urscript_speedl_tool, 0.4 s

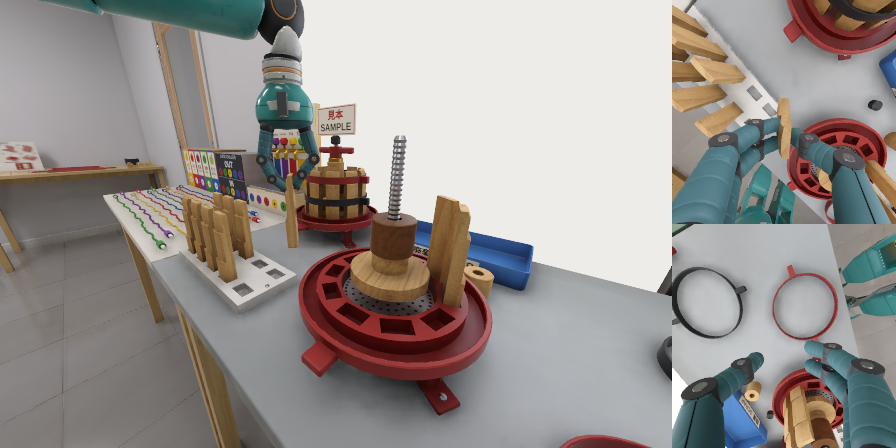R 254 38 90, 0 100 0, -88 0 -48, 44, tips 0 -31 145, 12 30 146, -12 30 147. L -82 64 399, -1 100 0, 99 1 12, 5, tips 0 12 144, 12 -10 146, -12 -10 146. Base. Head 27 20. Camera 252, 0 34 94, 100 0 0

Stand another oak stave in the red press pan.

speedl(in_tool([0.000, 0.000, 0.000, 0.00, 0.00, 0.00]), a=5) # right
rq_move(164) # right
set_thumb([0.000, 0.000, 0.000]) # right
set_index([0.000, 0.000, 0.000]) # right
set_middle([0.000, 0.000, 0.000]) # right
speedl(in_tool([-0.043, 0.179, -0.042, 0.01, 0.03, 1.89]), a=5) # left
rq_move(255) # left
set_thumb([0.000, 0.000, 0.000]) # left
set_index([0.000, 0.000, 0.000]) # left
set_middle([0.000, 0.000, 0.000]) # left
set_base([0.000, 0.000, 0.000])
set_head([0.00, 0.00])
